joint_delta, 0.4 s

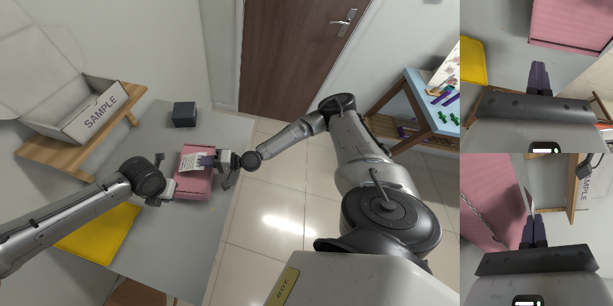R joints 61 68 -99 130 132 34 -158, 456 -193 127, 80 59 -14, 11 8 99, 0. L joints 102 11 -114 101 98 -66 33, 458 -21 122, 0 0 -100, -81 -59 0, 0. Torso joints 301. Base. Camera 205 -51 635, 34 -39 -85, -75 -66 0

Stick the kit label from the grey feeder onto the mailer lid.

R461479499471448519528500 L457382531296536461421500 B500500500
